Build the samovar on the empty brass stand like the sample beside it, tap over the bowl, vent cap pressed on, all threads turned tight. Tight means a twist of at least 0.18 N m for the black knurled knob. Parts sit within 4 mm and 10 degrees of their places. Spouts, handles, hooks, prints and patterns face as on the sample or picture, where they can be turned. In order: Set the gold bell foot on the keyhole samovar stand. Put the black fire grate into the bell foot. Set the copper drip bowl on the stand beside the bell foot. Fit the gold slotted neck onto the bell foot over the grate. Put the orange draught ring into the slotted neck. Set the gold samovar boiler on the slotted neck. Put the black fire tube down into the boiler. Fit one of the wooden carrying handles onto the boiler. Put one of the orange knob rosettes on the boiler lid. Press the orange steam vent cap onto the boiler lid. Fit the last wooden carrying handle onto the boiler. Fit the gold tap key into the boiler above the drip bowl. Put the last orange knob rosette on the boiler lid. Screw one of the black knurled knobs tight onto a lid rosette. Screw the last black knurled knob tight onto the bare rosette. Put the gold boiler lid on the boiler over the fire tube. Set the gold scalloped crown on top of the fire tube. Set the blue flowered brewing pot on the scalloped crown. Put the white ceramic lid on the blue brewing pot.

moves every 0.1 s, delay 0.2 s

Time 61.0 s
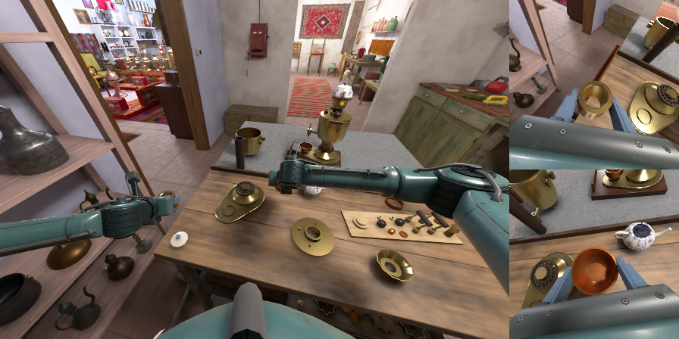C537 R523606365502574567600501495075e591554304 L428605347491562578599500512053e372549266 E498538

R461514481500483501500
R463516482500483501500
R469518485500484500500
R477519488500487500500
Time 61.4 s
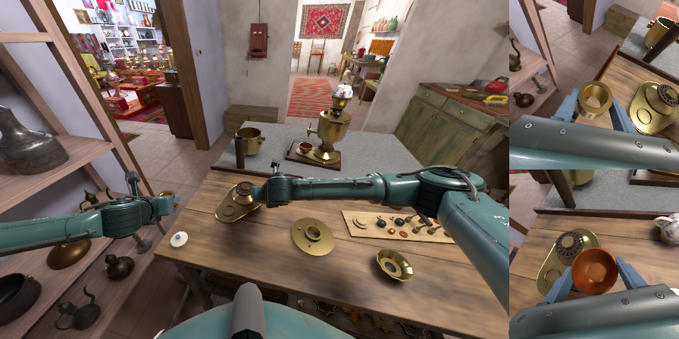C537 R505612357484574565598502522075e586557306 L428605347490562578599500512053e372549266 E498538

R486516492500491500500
R493510495499494500500
R497504498
hold
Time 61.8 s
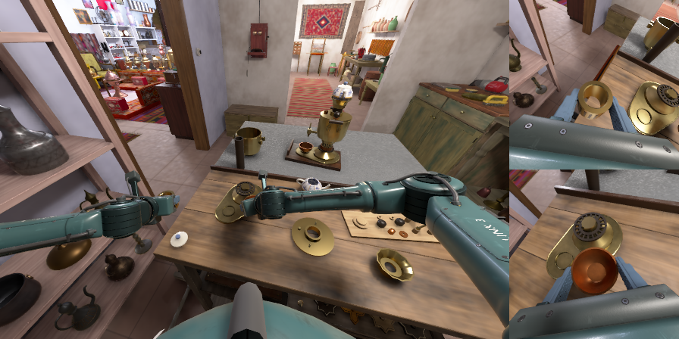C537 R498619353475574562593501536075e583560306 L428605347490562578599500512053e372549266 E498538

R500500500
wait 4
R497500501
R492500502501500500500
R484501504
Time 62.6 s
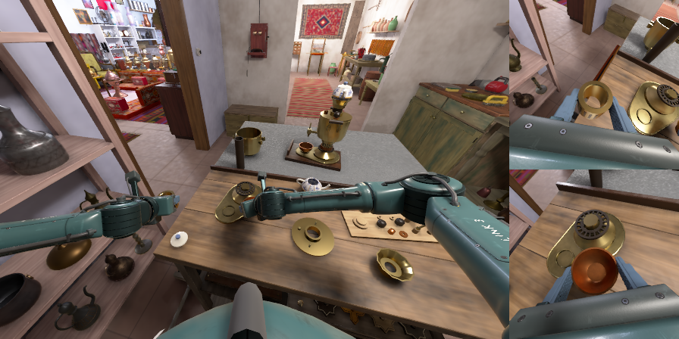C537 R498619353475575562593501537075e583560306 L428605347490562578599500512053e372549266 E498538

R477501506
R471501507
R467502508501500500500
R467504508
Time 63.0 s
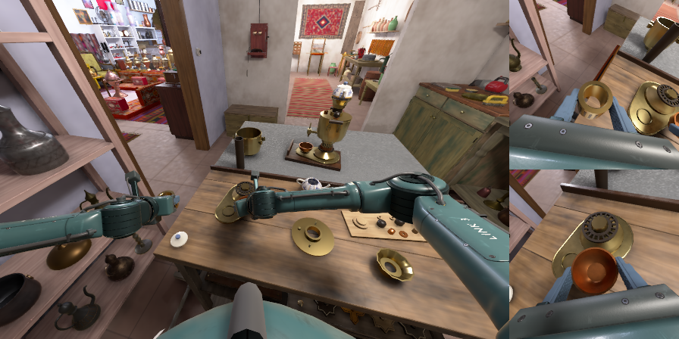C537 R490619355475574562593501537075e573562309 L428605347490562578599500512053e372549266 E498538

R470505507
R479507505
R488509503
R496509501
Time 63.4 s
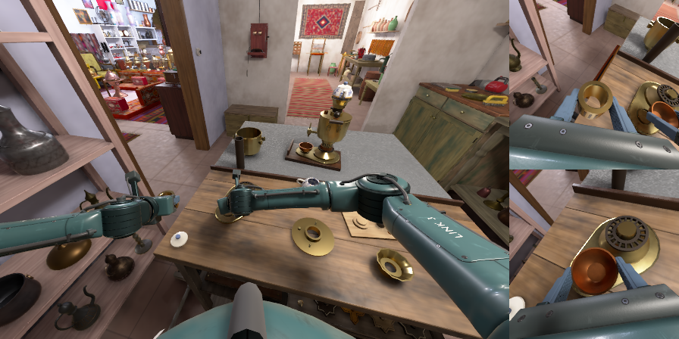C537 R476622359475574563593501537075e560564310 L428605347490562578599500512053e372549266 E498538

R499507500
R500506500
R501505500
R501506500
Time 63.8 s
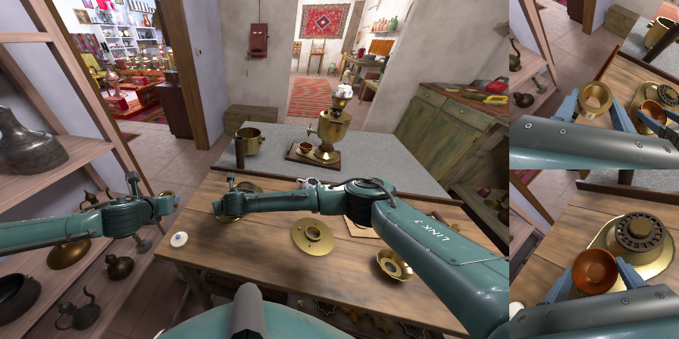C537 R474625359475573563593501537075e558566309 L428605347490562578599500512053e372549266 E498538

hold
hold
R500501501500500500512
hold
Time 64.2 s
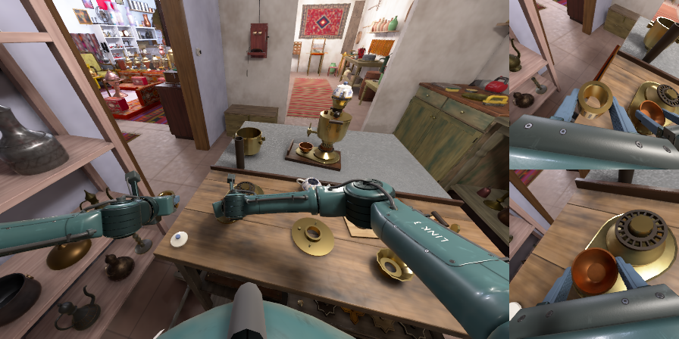C537 R474626359474573563593501537075e558567309 L428605347490562578599500512053e372549266 E498538

hold
R500500499
R500497499
R500492500
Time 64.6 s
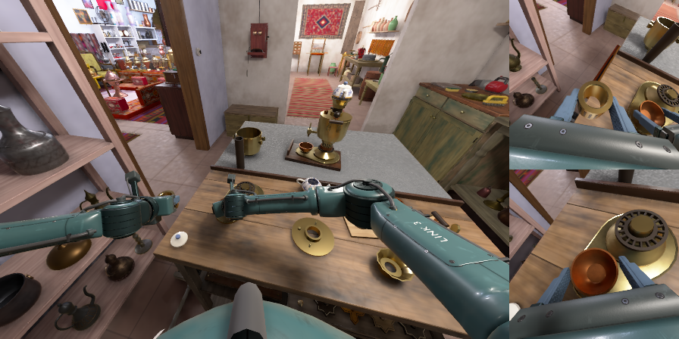C537 R474626360474573563593501537087e558567309 L428605347490562578599500512053e372549266 E498538

R503485501
R507480501500501500500
R517481501499504500500 L503500501
R533484502499508500500 L508500504
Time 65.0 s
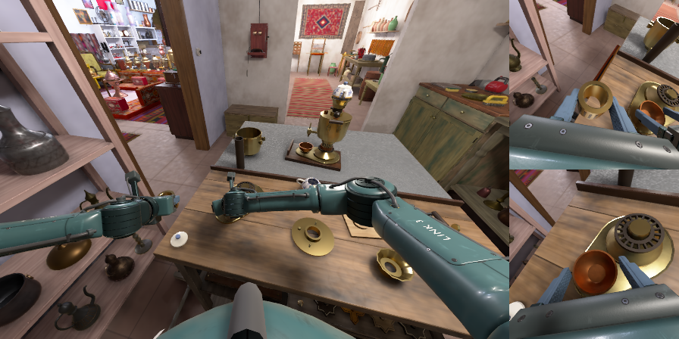C537 R475622360475573563593501536087e561564310 L428605347490562578599500512053e372549266 E498538

R547488503498511499500 L516500509
R553491504498513499500 L525500514
R555493504498513500497 L534501518
R556495504498513500500 L541502522
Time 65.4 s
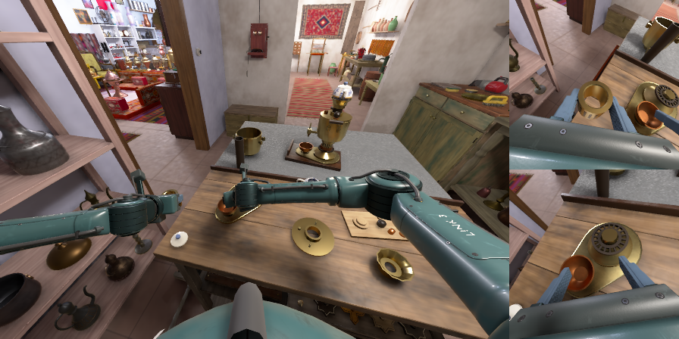C537 R491615360483575564597501524087e574560309 L433605350490561578599500512053e377551273 E498538

R555496504498513499500 L545502524e534506540
R555496503498512499500 L546501524e538504538
R555497503498512500500 L542500522
R555498503498513500500 L537501519
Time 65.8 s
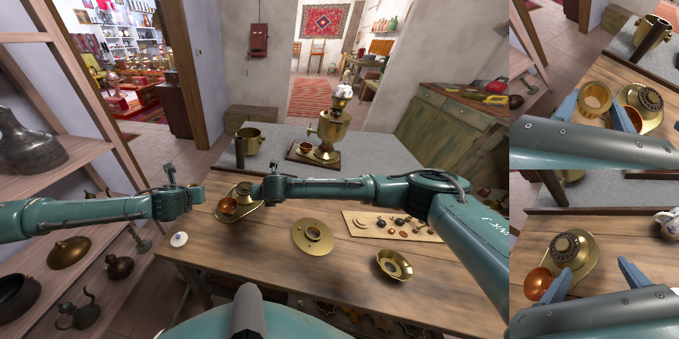C537 R516613362496577564600501504084e590557304 L451607360490562578599500512053e392554291 E498538

R556499503497513500500 L529501515500501500500
R555499503497513500500 L518500510
R555499503498513500500e525492483 L510499505
R555499502498512500500e524491482
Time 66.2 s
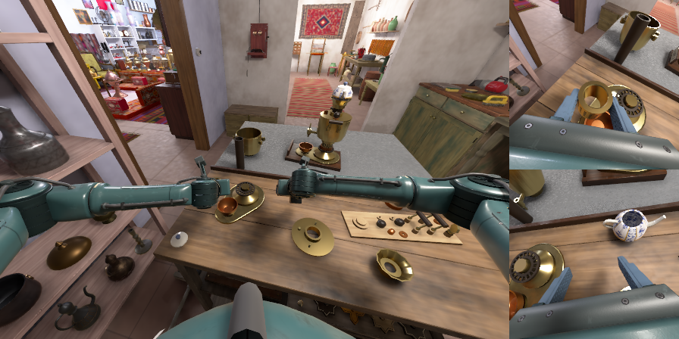C537 R540612363508579561599502485084e603555296 L466607368491562578599500512053e404556299 E498538

R555499502498512500500
R555500502498513500500
R555502502498513501500
R555502503498513501500
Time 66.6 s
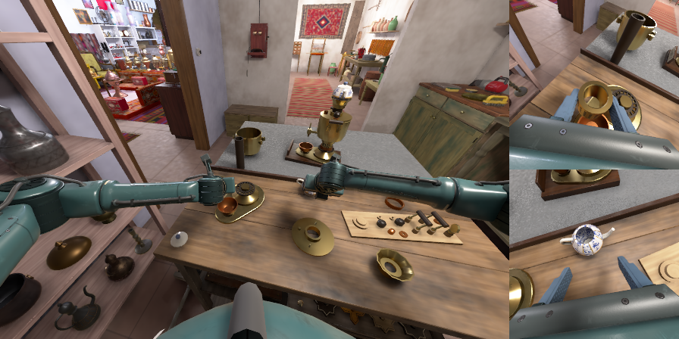C537 R565612364519581556594501466084e613552288 L468607368491562578599500512053e405556299 E498538

R555502502498512500500
R554502502499512500500
R555502502499513501500
R554503502498513501500 L500500500
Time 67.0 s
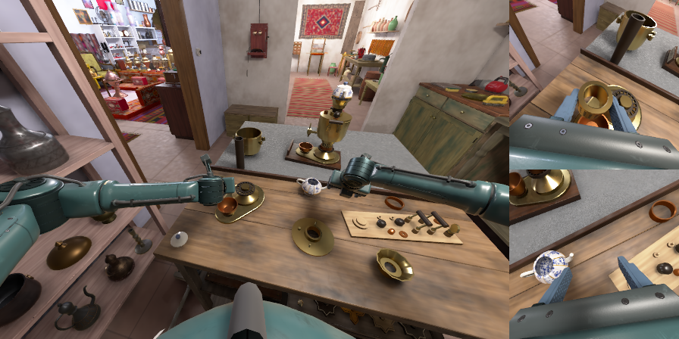C537 R589613365528583549586501449084e620551280 L468607368491562578599500512053e405556299 E498538

R554504502498513501500e505494494
R554505502499512501500e504496495
R554505502499512501500
R554508501498513501500
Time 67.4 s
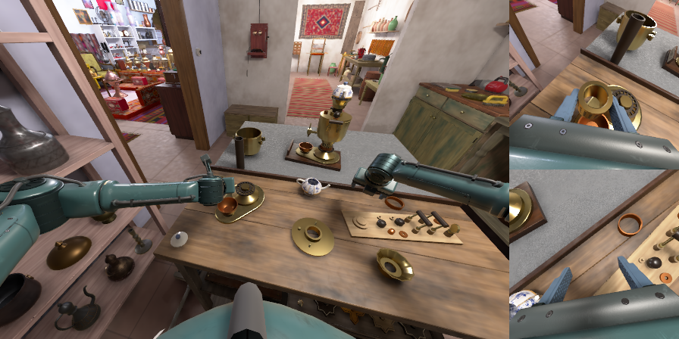C537 R613614366535585540574502433084e622549277 L468607368491562578599500512053e405556299 E498538

R549509501499512501500
R542510501500510501500
R532510501500508501500
R520509501499505500500
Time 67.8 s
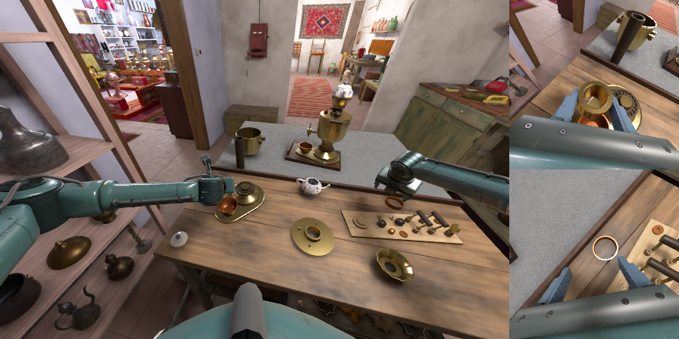C537 R636618367539586532560502420084e621551278 L468607368491562578599500512053e405556299 E498538

R510506500500503500500
R504502500500501500500
hold
hold
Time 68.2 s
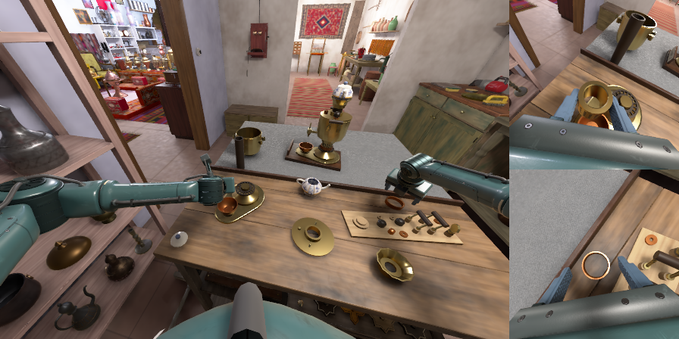C537 R644621367541587528555502416084e620553279 L468607368491562578599500512053e405556299 E498538

hold
L503500501
L507500504
L513500507
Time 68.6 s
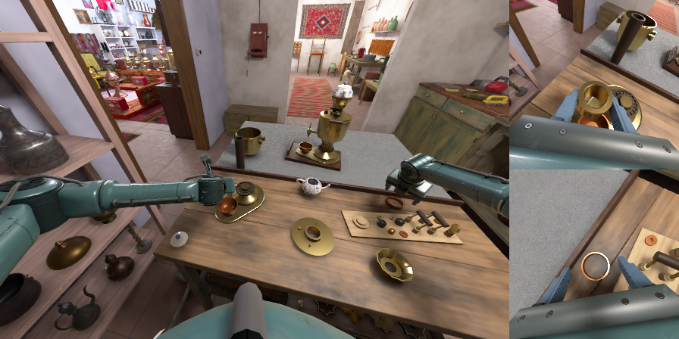C537 R644621367541587528555502416084e620553280 L468607369491562578599500512053e405556300 E498538

L520501510
L525502514
L529502516
L530503516
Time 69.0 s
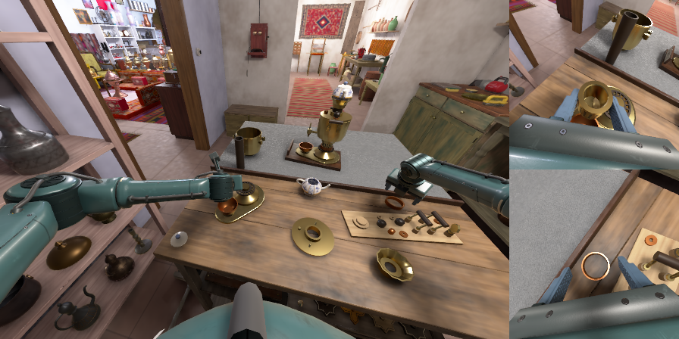C537 R644621367541587528555502416084e620553280 L476608373491562578599500512053e413558303 E498538

L528505514
L521508510
L513509506
L506509503
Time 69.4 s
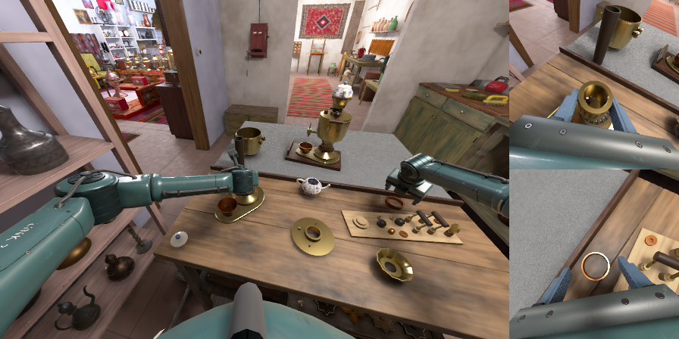C537 R644621367541587528555502416084e620553280 L488610379491562578599500512053e426560307 E498538

L501508501
L500508500
L500507499
L501506499
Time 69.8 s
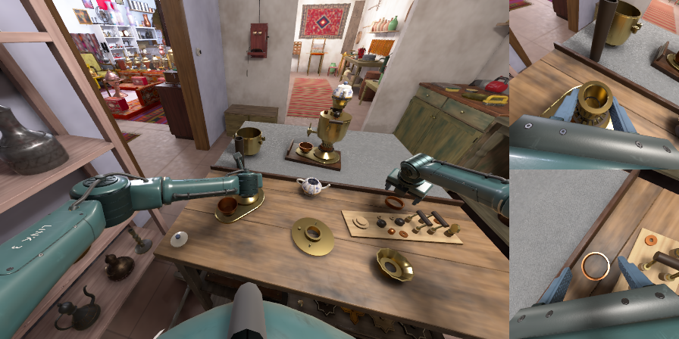C537 R644621367541587528555502416084e620553280 L489614380491561578599500512053e429562307 E498538

L501504500
L500502500
hold
hold
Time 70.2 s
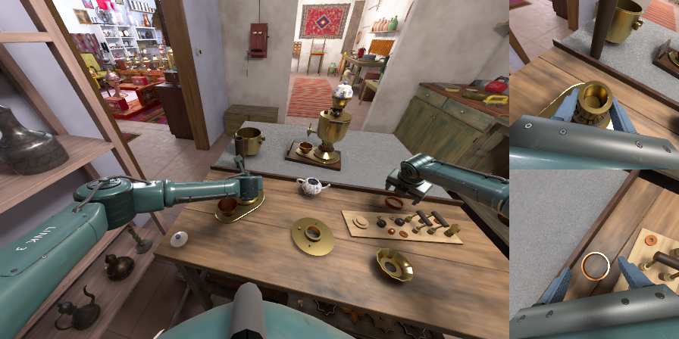C537 R644621367541587528555502416084e620553280 L490616380491561578599500512053e429563307 E498538

E491500
E467500
E437500
E416500
E415500
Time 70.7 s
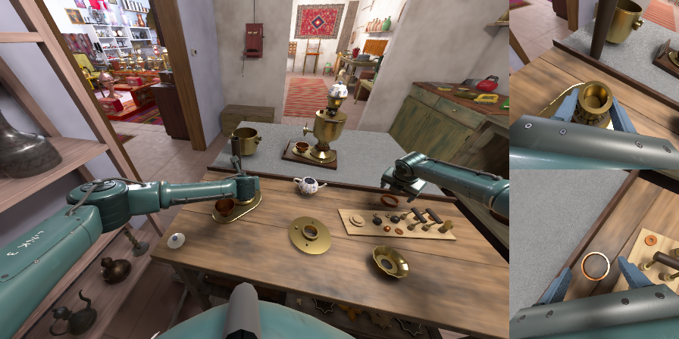C537 R633621378538587531561502421084e616553289 L478616379485561578598500519053e423563301 E494538

E436500
hold
hold
hold
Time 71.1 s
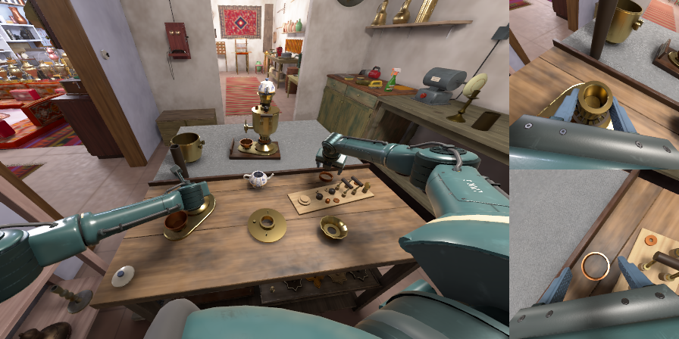C537 R577621413526587542583502445084e590553323 L431616364460561568587500550053e404563272 E475538

hold
hold
hold
L500500500500500500510
L500501500
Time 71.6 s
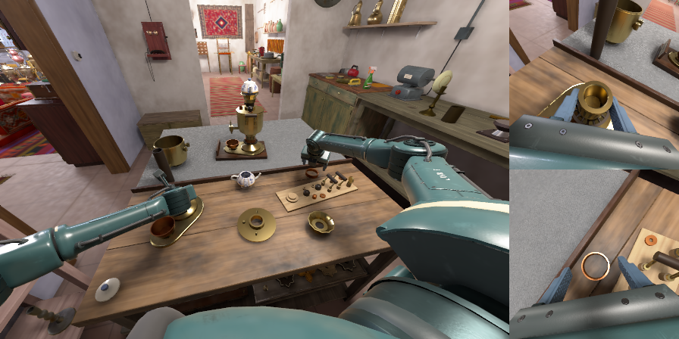C537 R572621415525587543585502448084e587553326 L427616362458561567585500553053e403563269 E473538

R500501500 L500500500
R501505502 L500496500
R501510503 L500490500
R501517504 L500484500
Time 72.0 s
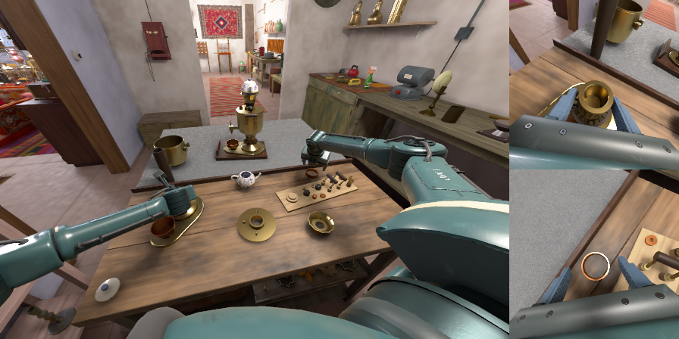C537 R572622415525587543585502447084e587553326 L427615361458561567585500553063e403563269 E473538

R501523504 L500480500
R500521502 L500477500e497484503
R500514500 L500476501e497485502
R501511500 L500482501e498491501
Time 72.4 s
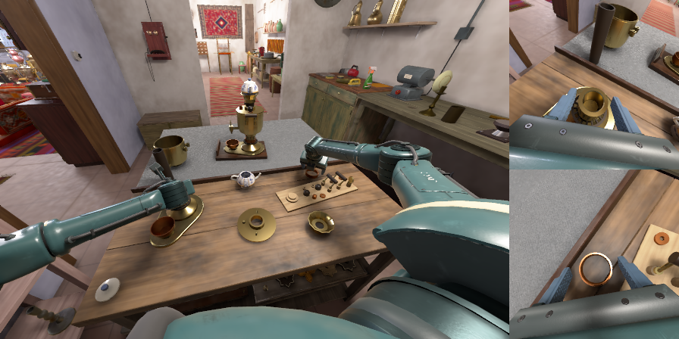C537 R572629417525587544585502447083e583557328 L427607362458561567585500553063e401558270 E473538

L500490502
L500495502
hold
hold
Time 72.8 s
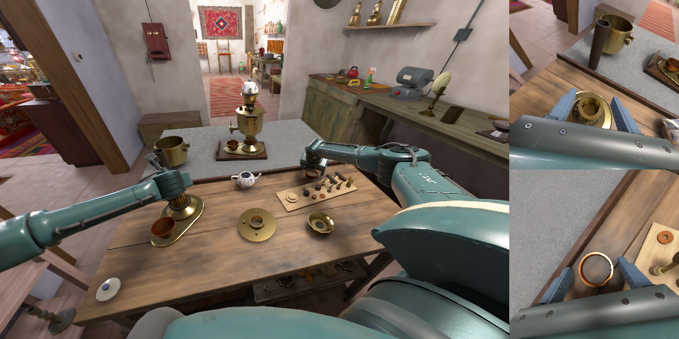C537 R572630418523586545585505448083e584557328 L427601362458561567585500553063e400555270 E473538

R501510499497500498460
R501510499497500498460
R501510499497500498460
R504509498497501497460
R501503500498501499460
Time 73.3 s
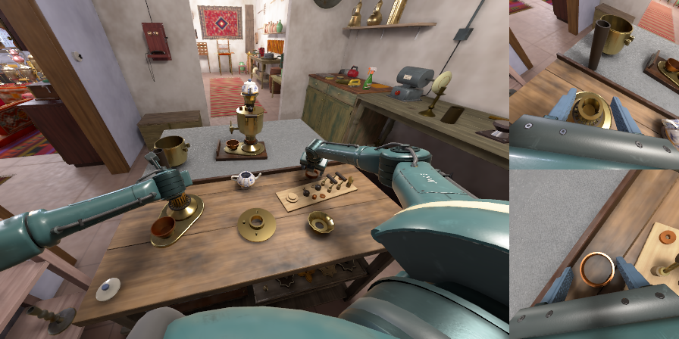C537 R572630418523586546585505448070e584558327 L427601362458561567585500553063e400555270 E473538

R500501499499500499490
R500501499499500499490
R500501499499500500490
hold
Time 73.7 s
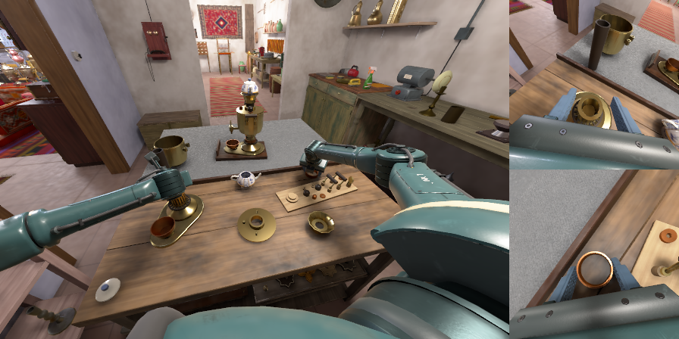C537 R572632417524586544585503448061e582558327 L427601362458561567585500553063e400555270 E473538

hold
hold
hold
R501495500 L497500497
R500489500 L493499492
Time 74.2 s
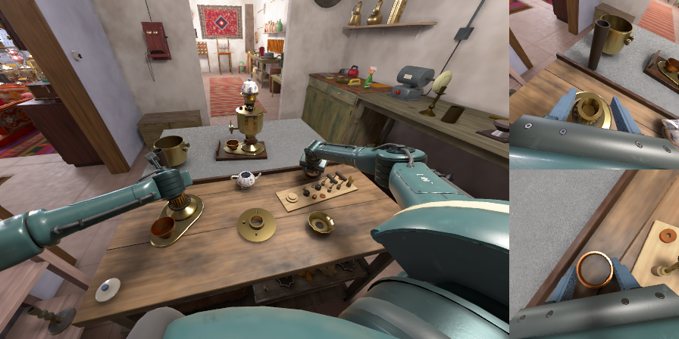C537 R572632417524587544585503447061e583558327 L427601362458561567585500553063e400555270 E473538

R498481500 L485498485
R494477498500499500500 L478497478
R481476493500495500500 L472497471
R467479488500492500500e508487498 L468497466
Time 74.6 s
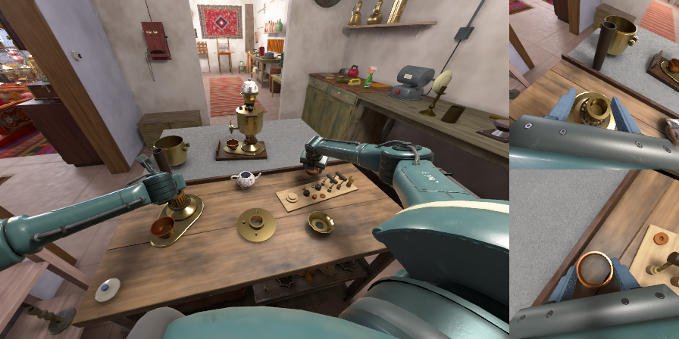C537 R571625416524587543586502448061e585555327 L420600355458561567585500553063e393554264 E473538

R457481484500490500500 L466497464
R453483482500490500500 L466496465
R450485482500489500500 L466496465
R449486482500489500500 L466497465
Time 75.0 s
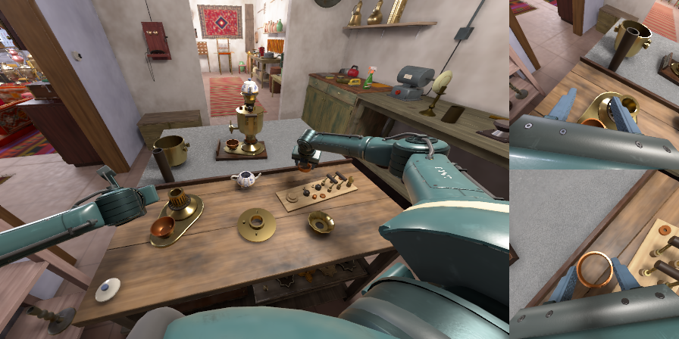C537 R554616410518587547592502461061e587551326 L406599340458561567585500553063e380552247 E473538

R449487481500489500500 L466497464
R450489480500489500500 L467496466
R450489481500489500500e485495508 L471496470e489490459
R449489481499489500500 L476497475
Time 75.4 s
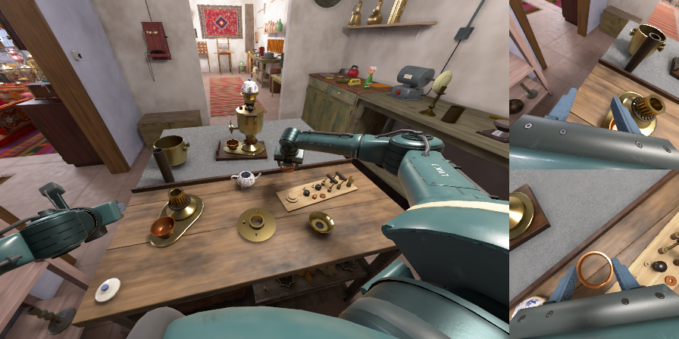C537 R532611401510586549597501477061e584550328 L391597324459561567585500553063e371550227 E473538

R448490481499489500500 L483498483
R448491481500489500500 L490500490
R449492481500489501500 L496500496
R450492480500489501500
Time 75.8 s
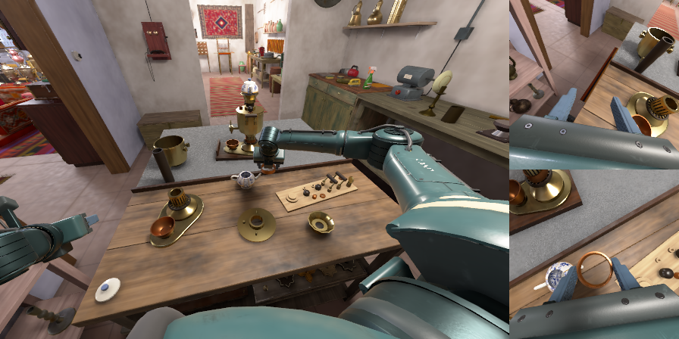C537 R509606393502587550600501494061e574548333 L383596316459561567585500553063e369547216 E473538

R449492480500489500500
R448492480500489500500e468495507
R449493481500489500500
R449494480500489500500
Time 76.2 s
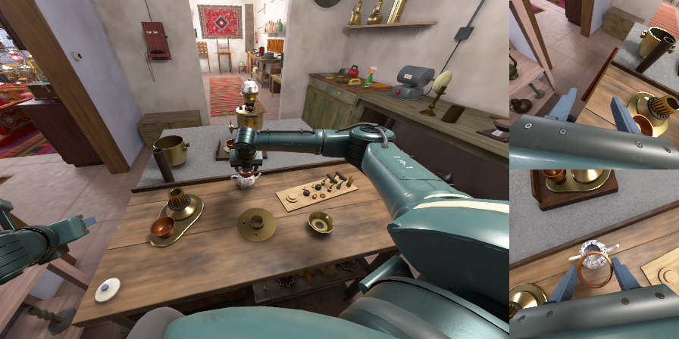C537 R487603384494587550599501511061e561548336 L383596316459561567585500553063e369547215 E473538

R449495480500489500500
R448495480500489501500
R448496480500489501500
R448497479500489500500
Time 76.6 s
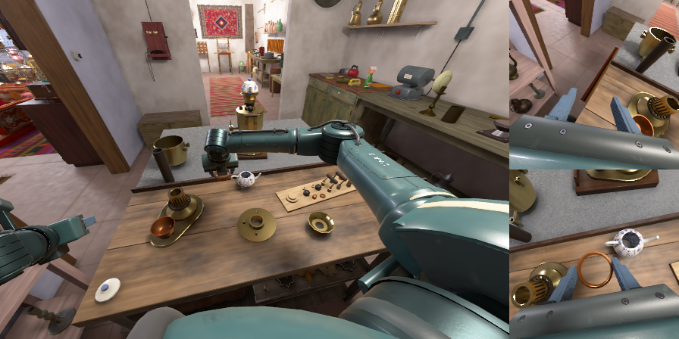C537 R464600375486587548596501527061e545548337 L383596316458561567585500553063e369547215 E473538

R448498479500489500500
R449500480500489500500
R455503482500490501500e464499490
R462505484500491501500
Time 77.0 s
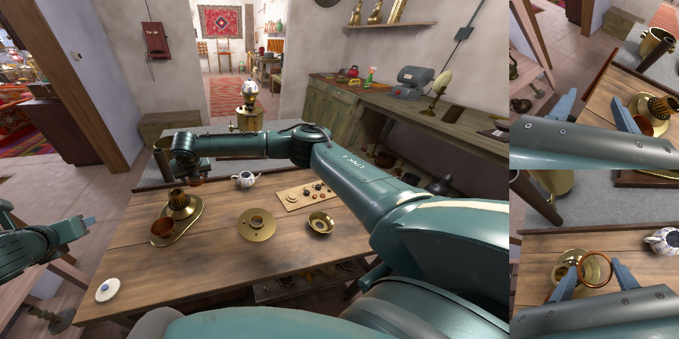C537 R441600366478587545590501543061e527549334 L383596316458561567585500553063e369547215 E473538

R474505490501494500500
R485506494500497500500
R494504497500498501500
R499501499
